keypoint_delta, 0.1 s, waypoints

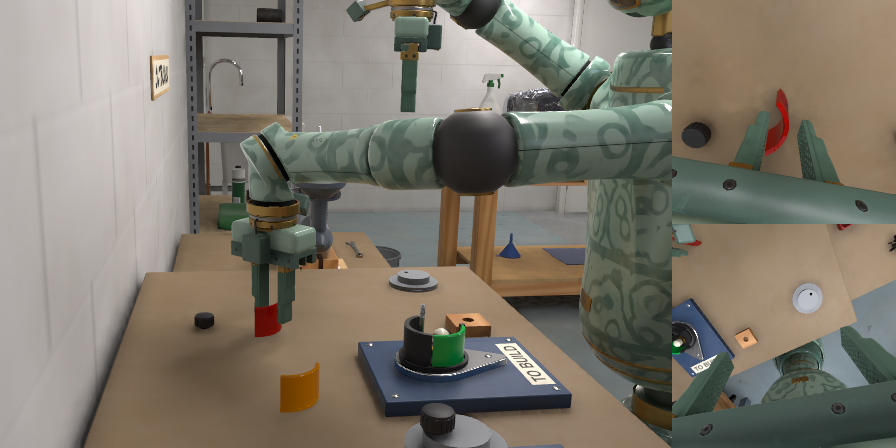R 111 65 1125, 0 100 0, 9 0 100, 110. L -78 341 948, 0 100 1, 81 0 -58, 30. Base. Camera 375, 1 22 97, 100 -2 0

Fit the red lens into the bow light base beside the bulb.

R500500500 L500499500475501518524501483
